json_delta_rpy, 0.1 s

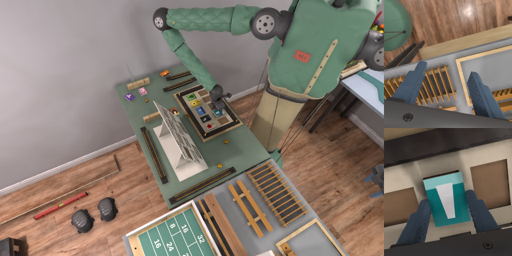R 159 -381 37, -9 15 -98, 61 79 7, 49. L 504 409 333, 0 0 -100, 92 39 0, 58. Base. Camera 1115 -153 1267, -51 -23 -83, -41 91 1

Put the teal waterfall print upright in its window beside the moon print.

{"right": {"position": {"x": 0.0, "y": -0.2, "z": -3.9}, "grip": 0.40}}
